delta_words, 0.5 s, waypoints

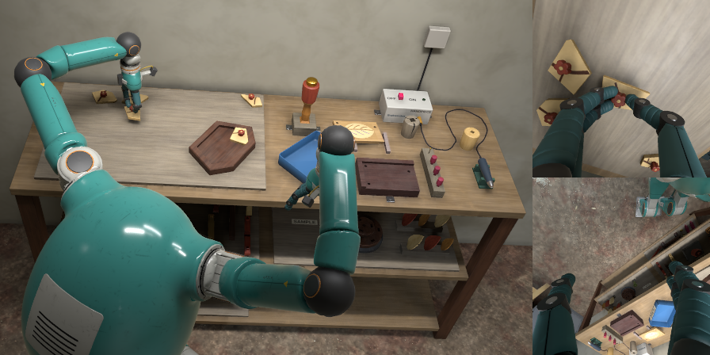R 222 1077 913, 0 100 0, -82 0 57, 126, tips 0 -75 146, 12 74 147, -12 74 147. L -299 1326 1542, 1 100 0, 46 0 -89, 13, tips 0 14 145, 12 -13 147, -12 -18 147. Base. Camera 2190, 7 72 69, 100 -9 0

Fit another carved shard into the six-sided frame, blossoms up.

R right 0 L right 100 up 38 near 41 cw 13 close 13t500497499i500502499m500504499 B500500500
